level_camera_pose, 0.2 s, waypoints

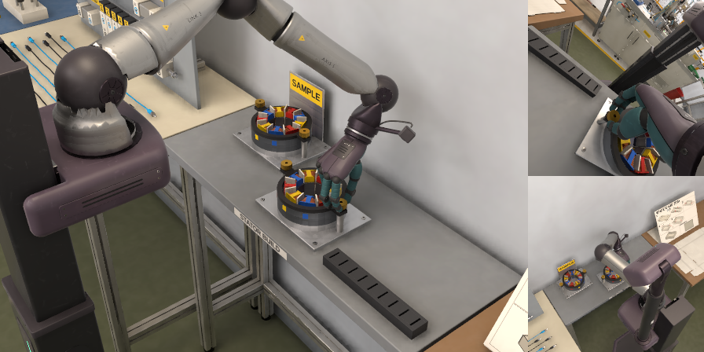R 141 867 1109, 1 100 0, -76 1 -65, 18, tips 15 30 124, 24 62 125, 6 63 126, -10 43 56, -22 42 51. Base. Camera 1806, -1 58 81, 100 2 0
R535717527501600500424501435018t500500500i500500500m500500500r500500500l500500500 B500500500

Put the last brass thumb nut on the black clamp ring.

R535717527500600500412500453003t503516495i499494498m500493497
